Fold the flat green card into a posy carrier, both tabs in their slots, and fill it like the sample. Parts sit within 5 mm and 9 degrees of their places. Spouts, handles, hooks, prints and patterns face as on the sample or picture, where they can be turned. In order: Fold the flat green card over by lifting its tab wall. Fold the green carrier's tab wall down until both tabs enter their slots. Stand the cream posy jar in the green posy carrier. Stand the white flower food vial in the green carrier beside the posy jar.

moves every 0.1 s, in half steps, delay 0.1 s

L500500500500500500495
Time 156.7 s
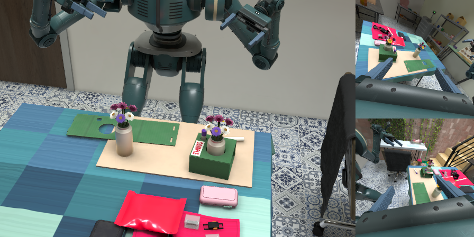C536 R440653598586538466479466408110e375696650 L556668595434533432425476562110e598720659

R498502496500500496500 L496504498500502498500
R496504490502502488495 L490510494502504494484
R494510478507504474500 L480522488504508490500
R489516466511506460495 L468536481506512484474
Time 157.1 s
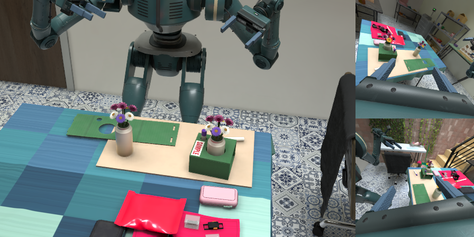C536 R439654595589530465474470408105e377701652 L554671594433536435426478564090e599719658

R485520458517506448500 L459550475508516478500
R481522454523504440495 L451558471508518476470
R479524452527500437500 L445564467508520476500
R479524456529496437495 L443566465508520476470
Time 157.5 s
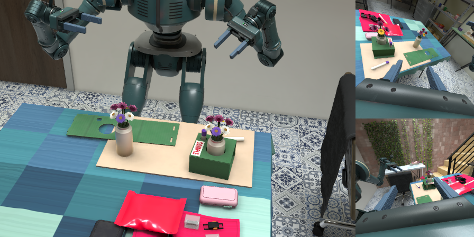C536 R435659585594496465465500406095e387715656 L543683587433552448433486573054e604714655

R481524460533490441500 L445568463506518478500
R483524466535486443495e556538495 L445568463504516482471e499486456
R483522470539480445500e552530493 L443566461504516484500e485496452
R483522472541476449495 L445566461504516486500e475504449
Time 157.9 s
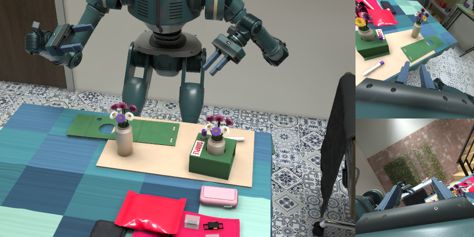C536 R432664578589467468479533408085e396723657 L532696580435563458440491580023e606710648

R485524474541474453500 L445566461502516488500
R486526478543470455494 L443566461500516488484
R486524482545468457500 L443564459500514490500
R486526484547466461495 L443566459500512492500
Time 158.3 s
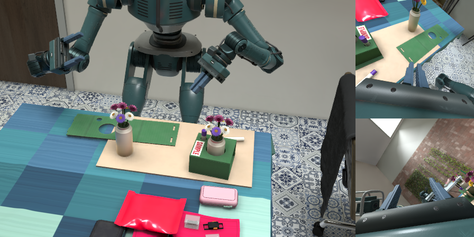C536 R428670573577443472521565427074e405727656 L518713570437571468451496587000e596713635

R488526486547466463500 L443566459498512492500
R490526486549464465495 L443566459498512492500
R490528488553464467500 L447562461498512494500
R490530492553464471494 L455556467496510496500
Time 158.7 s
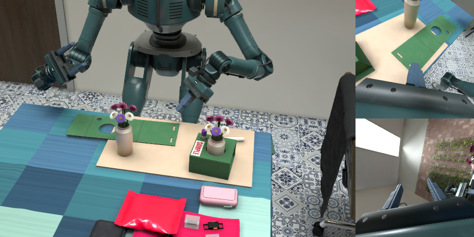C536 R425676570568434468556575465064e405728658 L506728562438574474460499592000e585716628

R492532494555466473500 L467540475496506498500
R494534494557468473495 L476526484498504498500
R494536496559470475500 L486514490
R494536498560474477491
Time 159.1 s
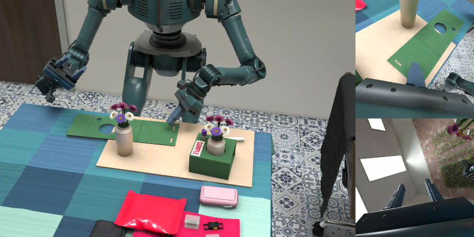C536 R424684568564436456574566511053e401728666 L500734558439575475463501593000e580718625

R496540498562478477500e467494551
R496542498564482479500e463488551
R494546500566486479500
R494548502566492481500
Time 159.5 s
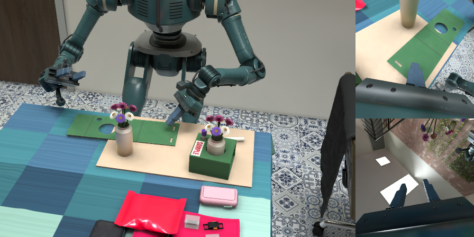C536 R423691568562449440579542545044e395727674 L500734558439575475463501593000e580718625

R494552500566498483500
R492554500568504483500
R490558502568510485500
R488560504566516487500
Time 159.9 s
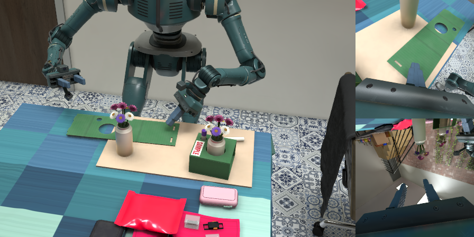C536 R421704568555482418583499556044e378714687 L500734558438575475463501593000e580718625

R488562504564524489500
R486564504564530491500
R482566504560536495500
R474568505558542499500
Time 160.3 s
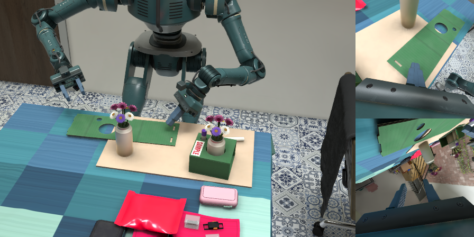C536 R418718569535520409591472529044e364694685 L500734558439575475463501593000e580718625

R474566507552542503500
R478560510544538505500
R486548510534530505500
R490530506522520504500
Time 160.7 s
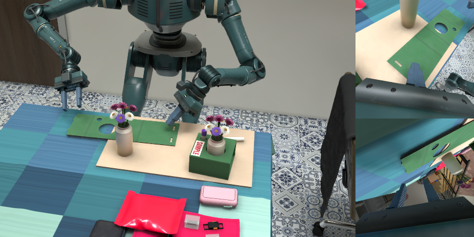C536 R414729571511548413595469495044e363690679 L500734558439575475463501593000e580718625

R494516502512510504500
R498506500
hold
hold
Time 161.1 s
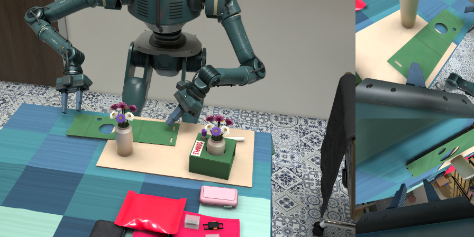C536 R412733571504555416595472486044e364692676 L500734558439575475463501593000e580718625

R502504500 L498506500
R504510500 L496514498
R508516500 L492522498
R512522498 L490526498
R512524498 L492524498500502500500e488512506
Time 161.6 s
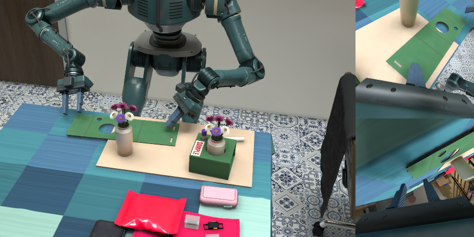C536 R414735571504555416595472487044e366695675 L499738557438575475463501593000e579719626

R512522500500500502500 L494520498
R510516500 L496514498
R510510498 L498510500
R510506498
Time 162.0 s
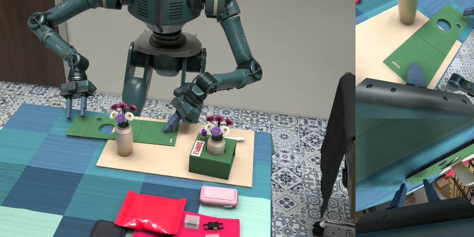C536 R416739571504555416595473487044e367698674 L498740557438574475464501593000e577720627

R508502498500500498500
R506496498498500492500
R504492498498500488500
R502486500496500480500
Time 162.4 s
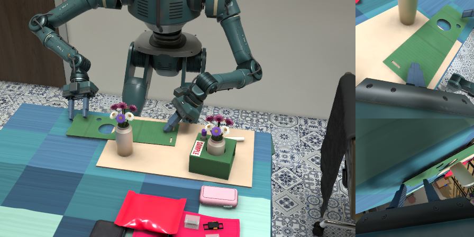C536 R418739571505554416595470487044e368699674 L498740557438574475464501593000e577720627

R502482500495500474500e490484516
R502478500491502470500e492486520
R502472500487504470500
R504468500481508472500
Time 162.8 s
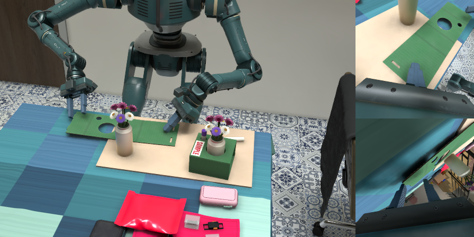C536 R417735571514547413586451488045e366696679 L498740557438574475464501593000e577720627

R508466500477512474500
R512464500476516476500
R514464500474518477500
R514468498474520479500 L496512502
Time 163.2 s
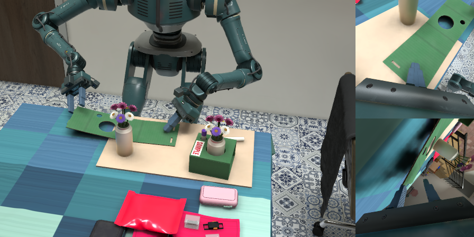C536 R418727571512530405575435489045e372706687 L498740557438574475464501593000e578720627

R514470498474522483492
R516472498474524487500e578580522
R518478496476526490486
R522482494476526492500
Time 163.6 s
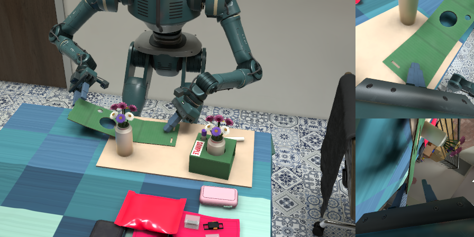C536 R421722571500513401566426491037e383719691 L498740557438574475464501593000e578720627

R524486494476528496491
R526488495476528496500
R524488496480526496500
R518490496484518498500
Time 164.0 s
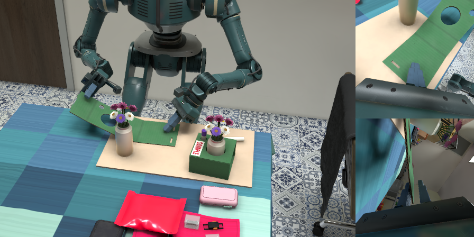C536 R426719571480495402561421491020e409734692 L498740557438574475464501593000e577720627

R512494498490512500500
R506498498496506500500
hold
hold
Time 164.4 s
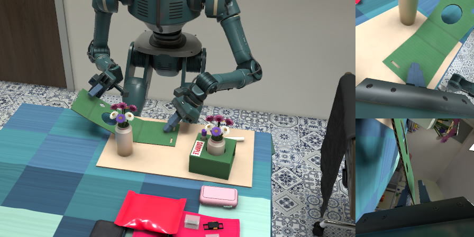C536 R429717570470488405559420491019e421738691 L498740557438574475464501593000e577720627

R500502500500498500481
hold
R500500498500500500500
R500500498
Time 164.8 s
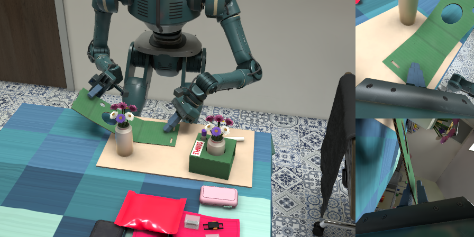C536 R429717570470488405559420492004e420738692 L498740557438574475464501593000e577720627

hold
hold
R508490498500500508500
R516476498502500516500e492498488
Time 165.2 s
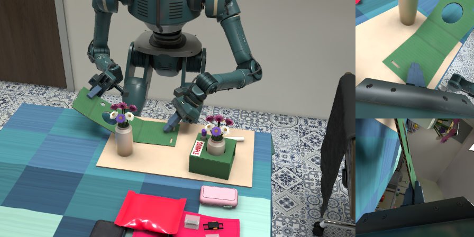C536 R430717570470488405561421491003e421738691 L498740557438574475464501593000e577720627

R530458495503500528500
R542444493505500540500
R554440491505498546500
R562440491505498550500
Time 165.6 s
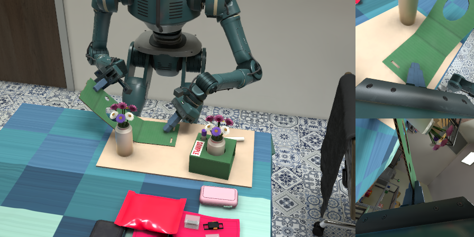C536 R438705569474484405580441488003e420738684 L498740557438574475464501593000e577720627

R570446489505498550500
R574454490507498550500e509498446
R578462488507498550500e511496444
R580470488507498550500e517494448
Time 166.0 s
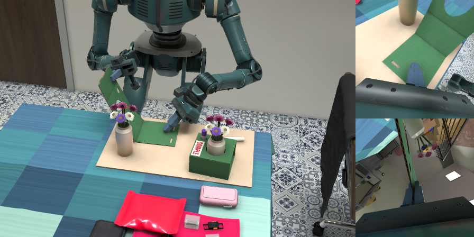C536 R454694567480481404596475485003e423737673 L498740557438574475464501593000e577720627

R582478488507498550500e523492450
R582484488507498550500e525492453
R584494486507498550500e529490457
R586500486507498550500e529488459
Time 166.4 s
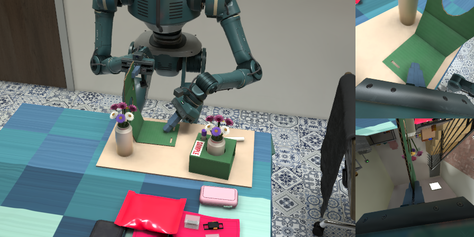C536 R470690564487480403598509485003e428736664 L498740557438574475464501593000e577720627

R582510486507498548500e529488463
R576514488507498544500e527490469
R560516489505498536500
R540516493505498528500
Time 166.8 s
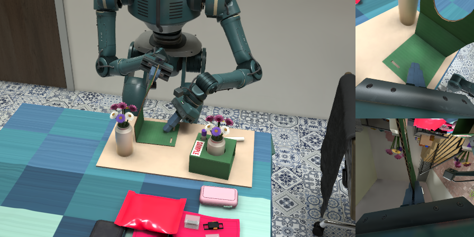C536 R489692562494482402588545487003e437733655 L498740557438574475464501593000e577720627

R518514496504498520500
R502512498502498514500
R494514498502498514500
R494518500504498516500
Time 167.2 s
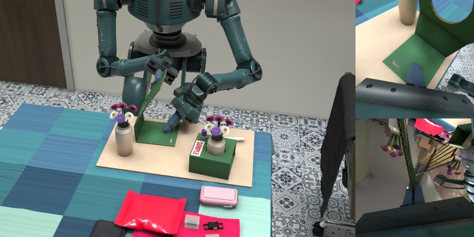C536 R491694561497484401581557488003e436733654 L498740557438574475464501593000e577720627

R492520500504500516500
R494522500502500516500
R494524500504500516500
R494524500504500516500
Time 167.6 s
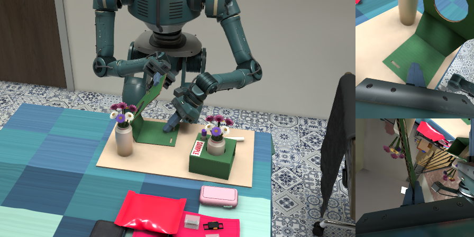C536 R490698562499485401574567489003e432733655 L498740557438574475464501593000e577720627

R496526498504500516500
R498528498504500516500
R498528498504500516500
R502524498504500516500 L500508502
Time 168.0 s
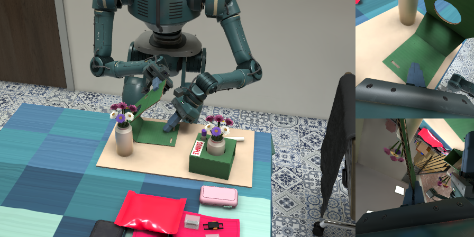C536 R490703562500487401566575490003e430733655 L498740557438574475464501593000e577720627

R506518498502500514500 L506494504
R512512496502500512500 L514478506502500500500
R518508496504500514500 L528462503500500504500
R524508496504500516500e508494484 L544458501500500508500
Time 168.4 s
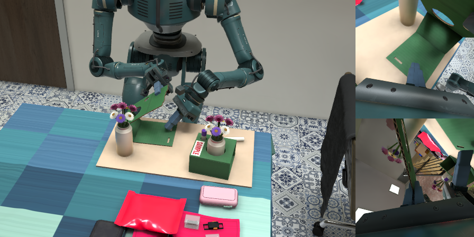C536 R492707561502489401556582492003e430733654 L501736557437574475464500593000e580719627

R530514497504500522500 L568446499500500514500
R536520495503500526500 L584432498500500518500
R540524495505500530500 L580430500500500518500
R540526495505500530500 L562436499500502516500e534484517
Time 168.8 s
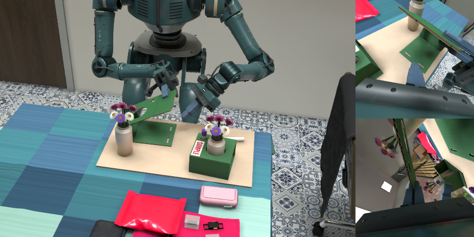C536 R500711560503493400539592494003e434731651 L517722557429566475464496593000e592714631

R536528495505500530500 L540450499500502514500
R534532495505498530500 L522462496500500510500
R532536495505498530500 L502472498500500506500
R530536495505500530500 L484480500500502504500
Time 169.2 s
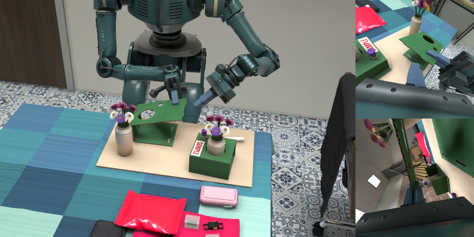C536 R507718559505497400517599498003e439730648 L523713557424560475465494593000e594712632

R526532497503500526500 L464490499500502500500
R520526498504500520500 L450498499500502496500
R510518498504500512500 L436504501500502492500
R504508500502500506500 L424510500500502490500
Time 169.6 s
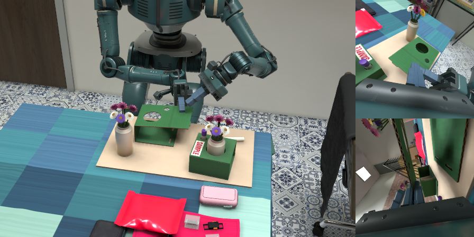C536 R512723558505500400501600500003e442729647 L512712557425562476466495594000e589712627

L412514500500502486500
R500502500 L404518502500502482500e431504453
L398520502500500480500
L400522502502500480500
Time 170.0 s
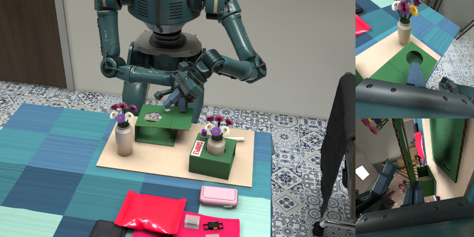C536 R512724558505501400500600501003e442729647 L491716557433571478467498594000e575713616

L424516502502502484500
L450510503500502488500
L476504502
hold
